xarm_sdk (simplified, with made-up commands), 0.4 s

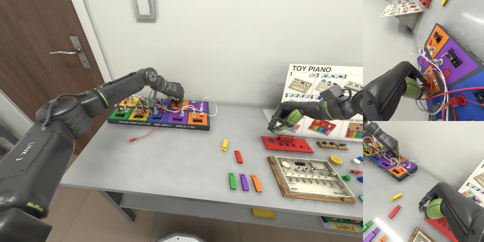R 467 -273 134, -9 36 -93, 97 23 0, 0, tips 14 41 123, 18 52 126, 6 44 68, -10 41 60, -22 41 55. L 695 92 65, 50 4 -86, -12 99 -2, 0, tips 15 -36 124, 16 -56 125, 6 -45 63, -10 -43 56, -22 -42 51. Base. Head 6 42. Camera 105 7 468, 74 8 -67, 10 -100 0
right.set_servo_cartesian([467.1, -272.9, 134.0, -179.8, -21.5, 103.1])
right.set_gripper_position(0)
right.move_thumb(14.1, 40.8, 123.4)
right.move_index(18.0, 51.8, 125.7)
right.move_middle(6.2, 43.8, 67.9)
right.move_ring(-10.1, 41.3, 60.2)
right.move_little(-21.8, 40.7, 54.6)
left.set_servo_cartesian([695.2, 92.5, 65.1, -178.8, 30.2, -172.6])
left.set_gripper_position(0)
left.move_thumb(14.5, -36.1, 124.2)
left.move_index(16.0, -55.9, 125.3)
left.move_middle(6.5, -45.0, 63.0)
left.move_ring(-10.3, -43.3, 55.7)
left.move_little(-21.9, -42.1, 50.7)
base.move(0.0, 0.0, 0.0)
head.move(5.7, 42.0)

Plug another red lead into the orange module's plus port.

right.set_servo_cartesian([467.6, -272.6, 134.1, -179.7, -21.5, 103.1])
right.move_thumb(15.0, 43.9, 122.0)
right.move_index(17.6, 48.8, 124.8)
right.move_middle(6.2, 43.7, 67.2)
right.move_ring(-10.2, 41.3, 60.2)
right.move_little(-21.4, 40.7, 54.7)
left.set_servo_cartesian([695.3, 93.5, 61.4, -178.7, 30.3, -170.1])
left.move_thumb(18.5, -61.6, 113.2)
left.move_index(21.0, -28.9, 112.3)
left.move_middle(6.2, -44.8, 63.2)
left.move_ring(-10.4, -43.5, 55.4)
left.move_little(-21.9, -41.8, 51.0)
